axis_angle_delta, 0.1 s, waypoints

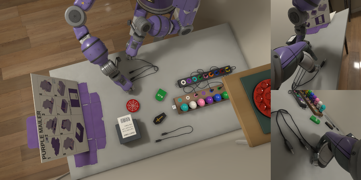R 483 51 -4, 1 0 -100, 24 97 0, 11, tips 17 29 107, 18 65 107, 6 44 74, -10 40 66. L 306 2 57, 1 0 -100, -100 8 -1, 10, tips 15 -29 125, 15 -65 125, 6 -44 75, -10 -40 66. Base. Camera 746 213 1181, -22 -9 -97, -40 92 1

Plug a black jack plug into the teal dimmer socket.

right position: 0.0 -0.1 -0.2; rotation: 0.13 0.99 0.00 0.7; gripper: 0.4; thumb: 0.0 0.5 0.0; index: 0.0 -0.4 0.1; middle: 0.0 -0.1 -0.1; ring: 0.0 0.0 -0.1
left position: 0.1 0.1 0.0; gripper: 1.0; thumb: 0.0 0.0 0.0; index: 0.0 0.0 0.1; middle: -0.1 0.0 0.0; ring: -0.1 0.0 0.0
base: 0.0 0.0 0.0
